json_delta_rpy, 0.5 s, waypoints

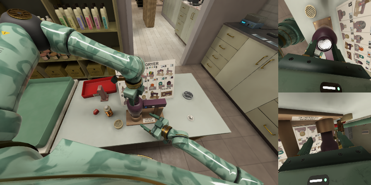R 346 14 80, 44 82 -36, -88 47 -1, 82. L 386 95 229, 0 0 -100, 98 -20 0, 50. Base. Head 12 52. Camera 121 15 643, 60 13 -79, 21 -98 0

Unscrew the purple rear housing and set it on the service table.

{"right": {"position": {"x": 0.2, "y": 0.2, "z": -0.1}}, "left": {"position": {"x": -0.1, "y": 1.7, "z": -1.0}, "rotation": {"roll": 0.2, "pitch": 0.2, "yaw": 60.4}, "grip": 0.37}, "head": {"pan": -0.1, "tilt": -0.1}}
